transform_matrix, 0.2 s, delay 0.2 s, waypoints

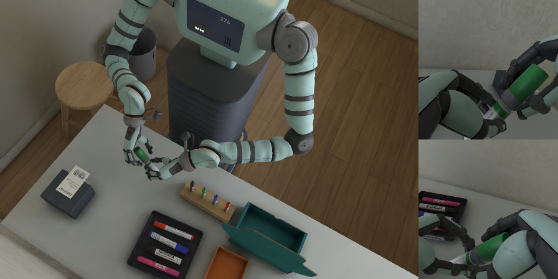R 468 -13 176, 0 53 -85, 97 -20 -12, 36, tips 13 15 104, 18 64 105, 3 63 105. L 471 9 144, 0 -85 -53, -100 0 0, 16, tips 13 -24 105, 18 -52 106, 3 -53 105. Base. Camera 799 304 1181, -44 -15 -89, -49 87 9
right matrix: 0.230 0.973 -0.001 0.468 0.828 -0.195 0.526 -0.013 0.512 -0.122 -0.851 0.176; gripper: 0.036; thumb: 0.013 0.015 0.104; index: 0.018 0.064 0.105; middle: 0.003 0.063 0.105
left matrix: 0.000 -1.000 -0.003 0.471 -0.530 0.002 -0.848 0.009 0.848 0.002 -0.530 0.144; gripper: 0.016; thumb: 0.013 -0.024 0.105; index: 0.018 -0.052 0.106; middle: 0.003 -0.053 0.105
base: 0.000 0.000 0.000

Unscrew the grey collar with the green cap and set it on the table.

right matrix: 0.252 0.968 -0.005 0.468 0.830 -0.214 0.516 -0.014 0.498 -0.134 -0.857 0.175; thumb: 0.013 0.014 0.104; middle: 0.003 0.064 0.105
left matrix: -0.001 -1.000 0.005 0.470 -0.529 -0.003 -0.848 0.009 0.848 -0.004 -0.529 0.145; gripper: 0.000; thumb: 0.017 -0.043 0.099; index: 0.017 -0.037 0.100; middle: 0.003 -0.051 0.104
